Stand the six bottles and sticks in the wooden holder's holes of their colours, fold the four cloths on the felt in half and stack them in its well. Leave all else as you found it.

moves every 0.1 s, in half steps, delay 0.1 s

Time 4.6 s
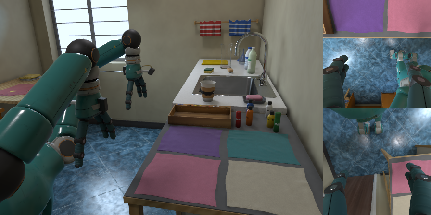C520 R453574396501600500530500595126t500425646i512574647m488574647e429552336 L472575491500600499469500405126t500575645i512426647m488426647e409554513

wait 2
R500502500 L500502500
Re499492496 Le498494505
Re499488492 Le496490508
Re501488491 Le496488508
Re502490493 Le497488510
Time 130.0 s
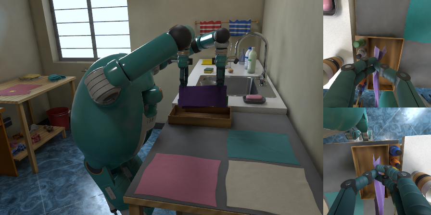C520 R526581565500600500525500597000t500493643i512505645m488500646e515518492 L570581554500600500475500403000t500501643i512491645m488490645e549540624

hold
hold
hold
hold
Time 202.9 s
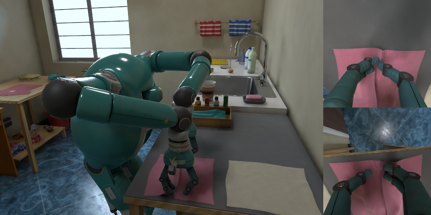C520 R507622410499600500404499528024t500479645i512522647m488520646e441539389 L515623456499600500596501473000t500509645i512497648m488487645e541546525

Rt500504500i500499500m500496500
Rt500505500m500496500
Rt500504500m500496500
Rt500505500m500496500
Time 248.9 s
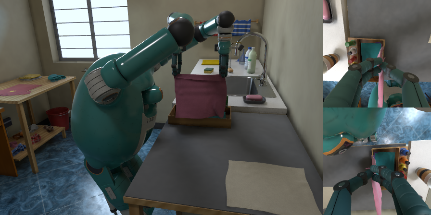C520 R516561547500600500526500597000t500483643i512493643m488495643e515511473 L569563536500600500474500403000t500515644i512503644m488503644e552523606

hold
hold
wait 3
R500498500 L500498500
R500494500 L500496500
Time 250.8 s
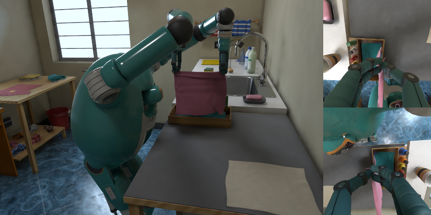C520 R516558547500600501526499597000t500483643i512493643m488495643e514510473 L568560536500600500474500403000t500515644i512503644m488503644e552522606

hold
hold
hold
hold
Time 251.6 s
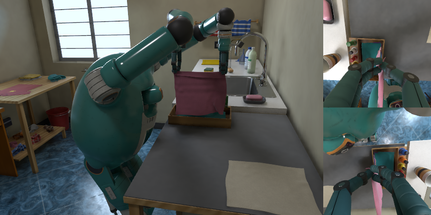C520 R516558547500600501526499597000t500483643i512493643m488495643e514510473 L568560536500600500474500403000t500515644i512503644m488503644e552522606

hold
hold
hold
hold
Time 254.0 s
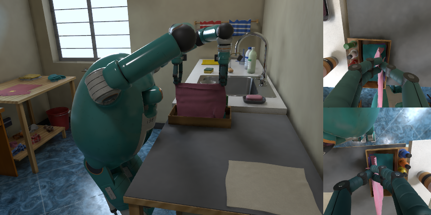C520 R518574554500600500526500597000t500483643i512493643m488495643e517517481 L570576543500600500474500403000t500515644i512503644m488503644e551529615

R506522523 L507522521
R506520523 L505520521
R506518523 L506518523
R506520523 L506520523
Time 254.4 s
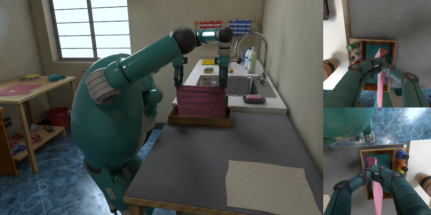C520 R519579560500600500526500597000t500483643i512493643m488495643e518520486 L572581547500600500474500403000t500515644i512503644m488503644e549531619

R506520523 L505520521
R506520523 L507518521
R505518521 L507516521
R505516521 L505516520
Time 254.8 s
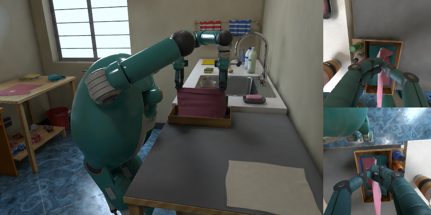C520 R521583565500600500526500597000t500483643i512493643m488495643e518523491 L573585552500600500474500403000t500515644i512503644m488503644e547533623

R505516520 L505516520
R505516520 L506516519
R506516517 L506516517
R505514515 L505512515
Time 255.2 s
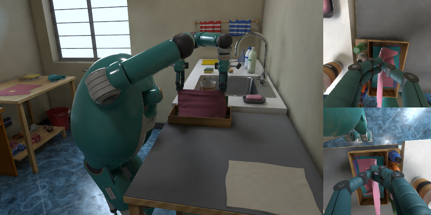C520 R522587569500600500526500597000t500483643i512493643m488495643e517526495 L574588557500600500474500403000t500515644i512503644m488503644e546534626

R505512515 L505512515
R503512516 L503512514
R503510514 L502510512
R501508510 L503508509
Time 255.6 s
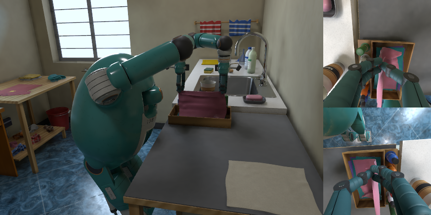C520 R523590572500600500526500597000t500483643i512493643m488495643e517528498 L575591560500600500474500403000t500515644i512503644m488503644e544535628

R503506508 L504506507
R501504504 L502504506
hold
L500500500
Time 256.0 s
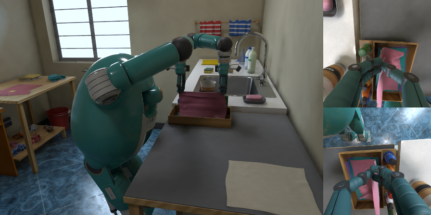C520 R523591574500600500526500597000t500483643i512493643m488495643e517529499 L576592561501600500475500403000t500515644i512503644m488503644e544535629

hold
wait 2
R499502496 L499502496
R497504492 L499504492
R498506488 L498508488
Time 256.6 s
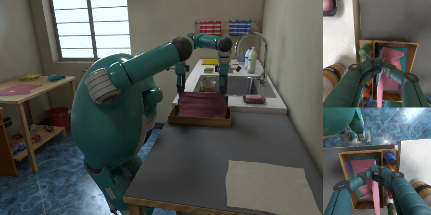C520 R523591573500600500526500597000t500483643i512493643m488495643e517529499 L575592561501600500474500403000t500515644i512503644m488503644e544535628

R497508486e502494489 L498508488
R497510484 L497510486
R497512484 L497510484498500501500
R496514482 L496516482
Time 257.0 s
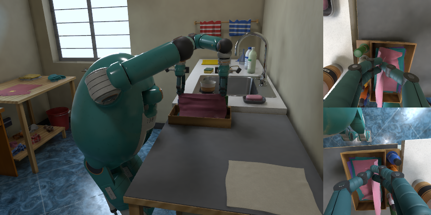C520 R522593570500600501526499597000t500483643i512493643m488495643e518529495 L575594558500600500474500403000t500515644i512503644m488503644e546536626

R495514480 L496514482
R495516479 L496514482
R495516479 L498516482
R495518480 L497518480
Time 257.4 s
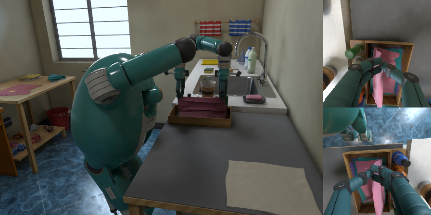C520 R521596566500600501526499597000t500483643i512493643m488495643e520529491 L574597554500600500474500403000t500515644i512503644m488503644e548537624

R497520480 L497520480
R497520480 L497520480
R495522480 L496520482
R495524480 L496520482
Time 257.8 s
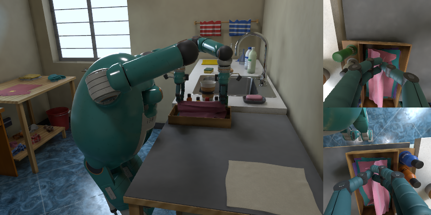C520 R521601561500600501526499597000t500483643i512493643m488495643e522531487 L573602550500600500474500403000t500515644i512503644m488503644e551539620

R496522482 L497520484
R497522484 L499522484e509502484
R495524485 L497522486
R495524487e502504495 L498520488
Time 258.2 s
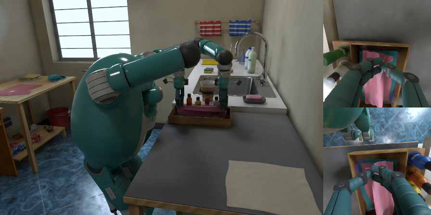C520 R520606557500600501526499597000t500483643i512493643m488495643e523534484 L572607546500600500474500403000t500515644i512503644m488503644e553541617

R499520490 L499520490
R499520492 L499520492
R497520492 L498518494
R497518492 L498516494
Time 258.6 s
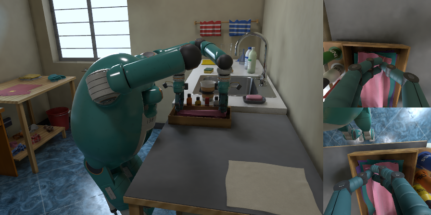C520 R519611555500600500526499597000t500483643i512493643m488495643e523535483 L572611544500600500474500403000t500515644i512503644m488503644e554543616

R498516494 L499516496
R499514496 L501514496
R499512498 L501510497
L500506500
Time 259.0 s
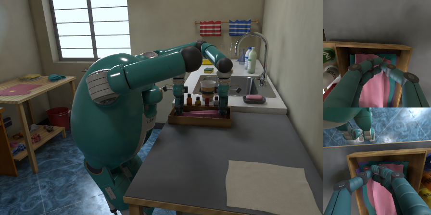C520 R519614554500600500526499597000t500483643i512493643m488495643e524537482 L572614543500600500474500403000t500515644i512503644m488503644e555544615

R498502501
hold
hold
R499500496 L499500496
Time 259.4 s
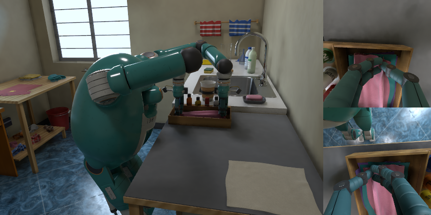C520 R519615554500600500526500597000t500483643i512493643m488495643e524537482 L572615543500600500474500403000t500515644i512503644m488503644e555544615

R497500492 L500498494
R499500490 L499498490
R499498490 L498498488
R497498491 L499500490
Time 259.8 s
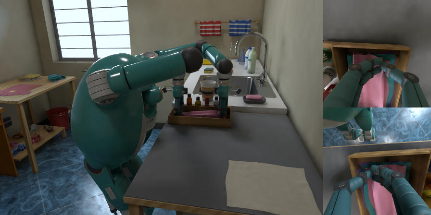C520 R519615552500600500526499597000t500483643i512493643m488495643e524536481 L571615541500600500474500403000t500515644i512503644m488503644e555544613

R497500491 L497500492
R497502492 L498500494
R497504492 L498502494
R498506494 L501506496
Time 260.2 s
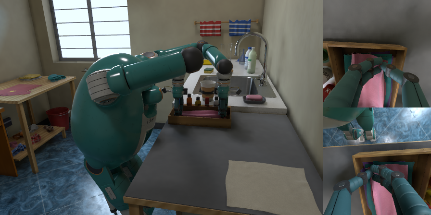C520 R518615550500600501526499597000t500483643i512493643m488495643e524536479 L571615540500600500474500403000t500515644i512503644m488503644e556545612

R499510498 L500510500
R501508502 L501508504
R500504506 L502504506
R501502510 L503502508
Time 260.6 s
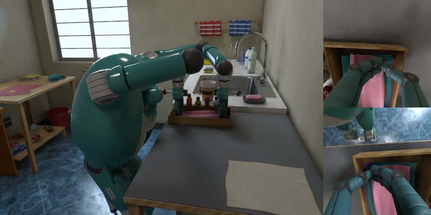C520 R518616550500600500526499597000t500483643i512493643m488495643e525537479 L571616540500600500474500403000t500515644i512503644m488503644e556545612

R502502512 L503502509
R502500512 L503502509
R501500510 L503500509
hold
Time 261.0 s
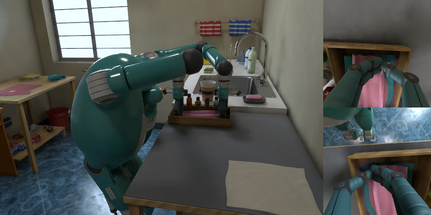C520 R519617553500600500526500597000t500483643i512493643m488495643e524538482 L571617542500600500474500403000t500515644i512503644m488503644e555545614

hold
hold
Rt500513495i500494496m500494497 Lt500485494i500508496m500510495
Rt500509499i500504500m500504501 Lt500490497i500499499m500500498
Rt500504501i500516502m500514503 Lt500497501i500487502m500488502
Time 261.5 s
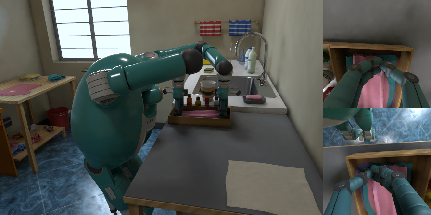C520 R519617553500600500526500597000t500484643i512495644m488496643e524538482 L572617542500600500474500403000t500515644i512503644m488503645e555545614

Rt500502502i500519503m500517503 Lt500500502i500484503m500484502
Rt500500502i500517503m500516503 Lt500501502i500485503m500485502
Ri500509502m500509502 Li500492501m500491501
Rm500503501 Li500497500m500497500
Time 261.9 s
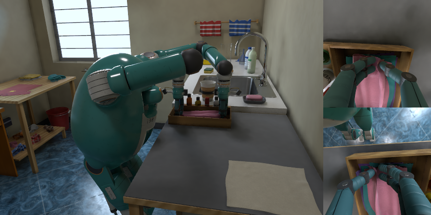C520 R519617553500600500526500597011t500486645i512513647m488514647e524538482 L572617542500600500475500403011t500514646i512487647m488487647e555545614

Ri500500499
Rt500495500i500504500m500504500 Lt500505500i500496500m500496500
R502498499
Rt500496500 L500498500
hold
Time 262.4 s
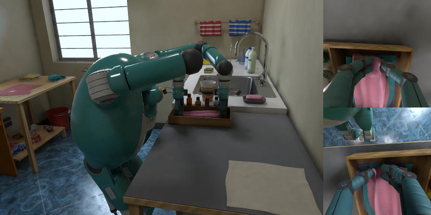C520 R519617553500600500526500597018t500482646i512517647m488517647e524538481 L572617542500600500474500403018t500518646i512483647m488483647e555545614

hold
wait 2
R499496503 L501496502
R499492503i500501500 L501492502i500499500m500499500
R501488502 L499488503
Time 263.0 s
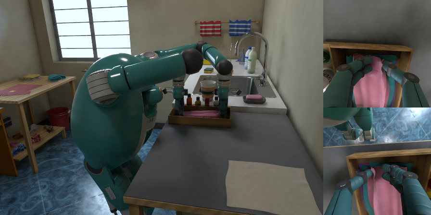C520 R519616553500600501526499597020t500481646i512518647m488518647e524537482 L572616542500600500475500403020t500519646i512482647m488482647e555545614

R503484501t500497500i500503500m500502500 L499484503t500502500i500497500m500497500
R501478504 L501478502m500498500
R501470502t500495500i500505500m500505500e494478502 L501470502t500505500i500496500m500496500
R500464500 L501464502
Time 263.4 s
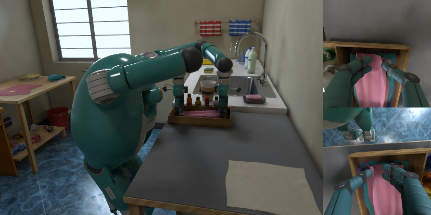C520 R519612554500600501526499597024t500478646i512520647m488520647e524534482 L572612543500600500474500403024t500521646i512480647m488480647e554543615

R500460500t500495500i500506500m500506500 L500460500t500506500i500494500m500494500
R499460498t500496500 L499460498
R500462494t500494500i500506500m500506500 L500462494t500506500i500493500m500493500
R496466489 L499468490
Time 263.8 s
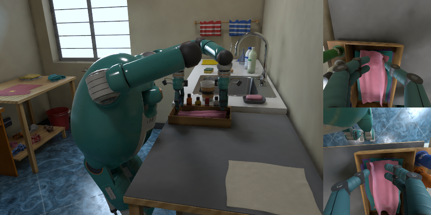C520 R519603553500600501526499597035t500473646i512526647m488526647e523530480 L572603543500600499475500403036t500527646i512474647m488474647e554539615

R495474487t500494500i500506500m500507500 L495474487t500506500i500494500m500494500
R496482489t500495500 L495482487
R497490492 L497490492i500497500
hold
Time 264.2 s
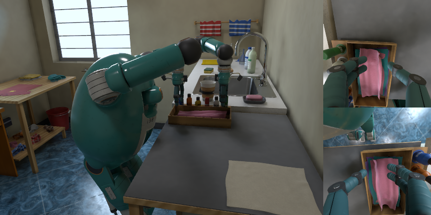C520 R518598551500600501526499597048t500467646i512532647m488532647e522528477 L571598540500600500474500403048t500533646i512468647m488468647e554538613

L500500500m500499500
hold
hold
R502504499t500509500i500491500m500491500 L498502501502500499500t500491500i500509500m500509500
R504506499t500512500i500487500m500487500 L496506499t500487500i500513500m500512500
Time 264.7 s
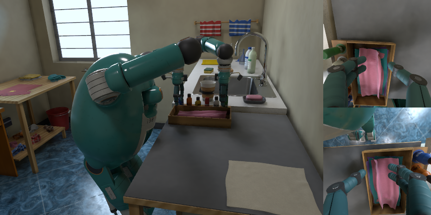C520 R518598551500600501526499597049t500466646i512532647m488533647e522528477 L571598540500600500474500403049t500533646i512468647m488467647e554538613

R506508498502498499500t500512500m500488500 L494508500502500499500t500491500i500509500m500509500
R506508498504498499500t500506498i500495498m500494498 L492510501502500499500t500493498i500506499m500506499
R506510498504500499500t500503500i500497500m500497500 L492510501504500499500t500497500i500503500m500504500e501494496
R506510498t500506498i500495498m500495498 L492510501t500493498i500505499m500505499
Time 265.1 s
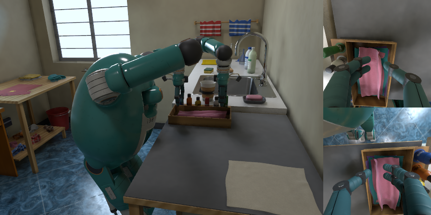C520 R519600550501600502525498597025t500478645i512520646m488520646e523529476 L569600540501600502474502403026t500522645i512479647m488478647e555538612

R506512498502500499500t500513496i500490497m500490497 L492512501502500499500t500487496i500510497m500510497
R506514498504500499500t500503499i500498499m500497499 L492514503504500499500t500501500i500501500m500501500
R506516498t500496502i500503502m500503502 L492514501i500498501m500498501
R506516498502500499500m500505502 L494516500
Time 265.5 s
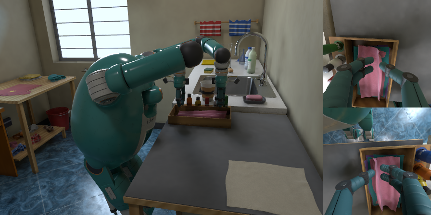C520 R520602550501600504526496597011t500486643i512515645m488514645e523531474 L568602541502600504475504403014t500515644i512484646m488484646e555538612

R504516499 L496518501t500503501
R502518499 L498516501503500501500
R500520500m500501500e502506499 L498518501
R499520498e501504502 L500520500500500500500
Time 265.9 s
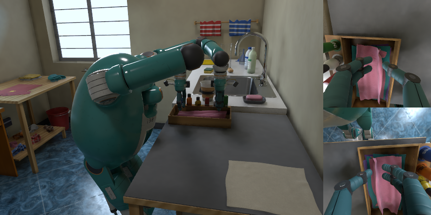C520 R521606550502600505526495597021t500480646i512519647m488519647e524533474 L567606541501600505474505403022t500520645i512481647m488481647e556540611

R499520498e502506499 L500518500
R498520501e503510501 L500518500
R499522503e503512503 L500518500
R501520502e501510504 L501514502
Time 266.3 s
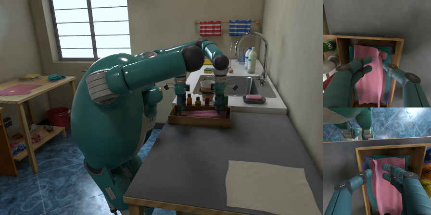C520 R521611550502600505525495597022t500480646i512519647m488519647e524535475 L567610541501600505475505403022t500520645i512481647m488481647e556542611

R502516506e502510506 L503514508
R505510513e501506510 L505508513
R505508515 L504506518
R504502518 L504502518
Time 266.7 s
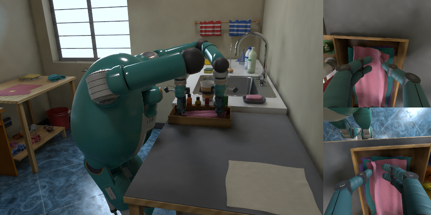C520 R522614551501600505526495597022t500480646i512519647m488519647e525537477 L567613543501600505475505403022t500520645i512481647m488481647e555543613

R503502516502500499500 L504502518
R503504514 L503504516
R504504511 L505506513
R504504511 L505508513
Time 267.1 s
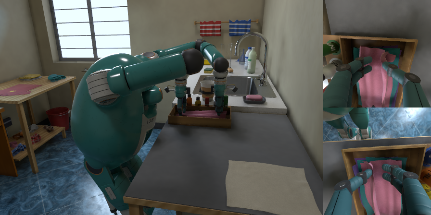C520 R522615555502600505526494597022t500480646i512519647m488519647e525538480 L568613546501600505475505403022t500520645i512481647m488481647e554543616

R503506508 L503508509
R502506506 L502508506
R501504504 L501510504
R501504502 L501510502
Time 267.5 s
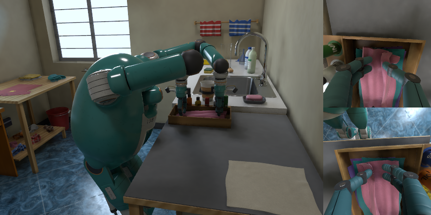C520 R523616556502600505526494597022t500480646i512519647m488519647e525539481 L569615548501600505474505403022t500520645i512481647m488481647e553544617

R501504502
L500502500
hold
hold
L500502500
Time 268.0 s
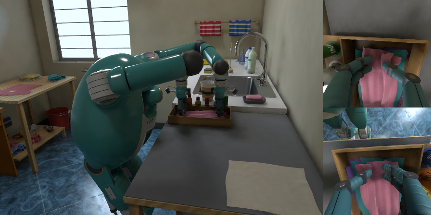C520 R523616557502600505525494597022t500480646i512519647m488519647e525539482 L569616548501600505474505403022t500520645i512481647m488481647e553544617

R499502498 L500504500
R499506498 L499506498
R499506498 L499506498
R499504498 L499506498
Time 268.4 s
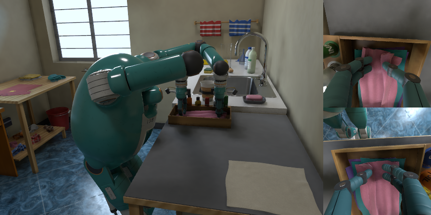C520 R523617556502600505526494597022t500480646i512519647m488519647e525540482 L569617548501600505475505403022t500520645i512481647m488481647e554545617

R500504500
L500502500
hold
hold
Rt500499500
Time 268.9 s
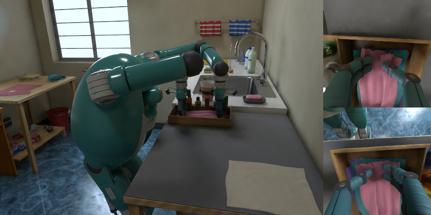C520 R523618556502600505526494597022t500480645i512519647m488519647e525540482 L569618548501600505475505403022t500520645i512481647m488481647e554545617

hold
R500502500498500501500 L500500500498500501500
R500502500496500501500 L500502500
R500502500496500501500 L500504500496500501500
R500504500496500501500 L500504500496500501500
R500504500496500499500 L500504500496500501500
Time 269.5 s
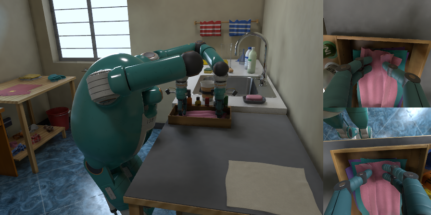C520 R523618556501600503526497597022t500480645i512519647m488519647e525540483 L569618548501600503474503403022t500520645i512481647m488481647e553545618

L500504500496500501500
R500502500498500501500
hold
hold
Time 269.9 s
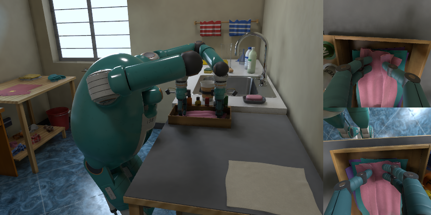C520 R523618556501600501525499597022t500480645i512519647m488519647e524540484 L569619548500600501475501403022t500520645i512481647m488481647e553546619

Rt500496500i500502499m500502500 Lt500503501i500498500m500498500
Ri500503499
Rt500496501 L500502500t500504501i500498500m500498500
R500502500t500497501 Lt500503500
Rt500496501i500503501m500502500 Lt500505500i500497500m500497500
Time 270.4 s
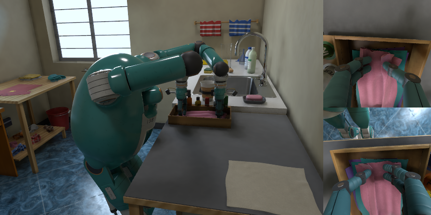C520 R523619556501600501525499597026t500478645i512521646m488521647e524540484 L569619548500600501475501403026t500522646i512479647m488479647e553546619

Rt500496501i500503501 Lt500505500
Rt500495501i500503501m500501500 L499502498t500505500
hold
Rt500495501i500504500m500502500 Lt500505500i500497500m500498500
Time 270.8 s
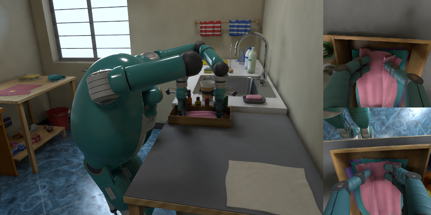C520 R523619556501600501525499597030t500476645i512523646m488522647e524540484 L569619548500600501475501403032t500526645i512477647m488477647e553546619

Rt500495501 Lm500498500
Rt500494500i500506500m500503500 Lt500506501i500496500m500496500
R499502498
Rt500494500i500506501m500503500 Lt500506501i500496500m500496500
